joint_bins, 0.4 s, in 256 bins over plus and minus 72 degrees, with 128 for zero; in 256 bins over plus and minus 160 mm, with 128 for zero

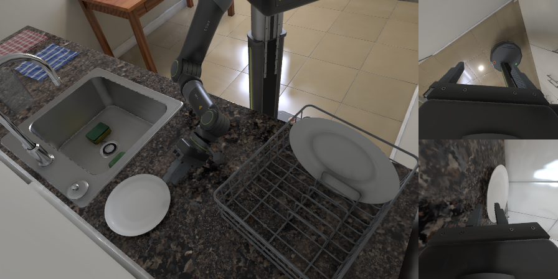R joints 4 37 92 -21 -80 -13, 472 -616 36, 26 -83 -50, 15 -48 87, 28. L joints -6 146 140 -51 46 -144, 310 320 288, 0 0 -100, 0 -100 0, 110. Torso joints 813. Camera 935 -571 719, -62 12 -77, 35 93 -13

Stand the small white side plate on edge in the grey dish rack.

130 131 119 131 135 130 65 128 128 128 128 128 128 255 128
